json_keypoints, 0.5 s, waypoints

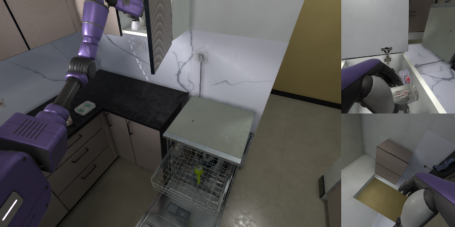R 652 -106 1442, 13 98 17, 99 -13 2, 168, tips 26 -19 216, 37 182 218, 7 183 219, -22 184 213, -49 181 180. L 362 1333 1572, 25 78 -57, -95 30 0, 58, tips 27 -38 218, 42 -123 220, 11 -122 219, -18 -75 98, -39 -73 89. Camera 680 -138 1949, -8 76 -65, 100 8 -2
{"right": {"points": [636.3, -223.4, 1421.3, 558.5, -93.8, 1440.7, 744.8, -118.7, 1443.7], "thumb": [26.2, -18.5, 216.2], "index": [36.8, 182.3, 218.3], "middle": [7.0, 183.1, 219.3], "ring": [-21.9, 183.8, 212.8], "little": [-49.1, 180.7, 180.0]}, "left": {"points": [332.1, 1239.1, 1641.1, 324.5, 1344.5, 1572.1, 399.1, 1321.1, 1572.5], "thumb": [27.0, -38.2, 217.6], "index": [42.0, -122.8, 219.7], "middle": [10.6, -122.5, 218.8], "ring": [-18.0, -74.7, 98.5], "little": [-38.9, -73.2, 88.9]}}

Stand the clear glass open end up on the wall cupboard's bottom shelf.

{"right": {"points": [636.7, -223.0, 1421.3, 558.4, -93.6, 1440.6, 744.8, -117.9, 1443.7], "thumb": [26.1, -18.5, 216.2]}, "left": {"points": [335.8, 1250.8, 1615.8, 335.9, 1356.2, 1550.3, 396.4, 1337.2, 1550.5], "thumb": [29.7, -67.4, 211.5], "index": [39.5, -106.6, 215.7], "middle": [10.7, -110.8, 214.7], "ring": [-18.4, -75.1, 98.3], "little": [-37.5, -73.3, 89.6]}}
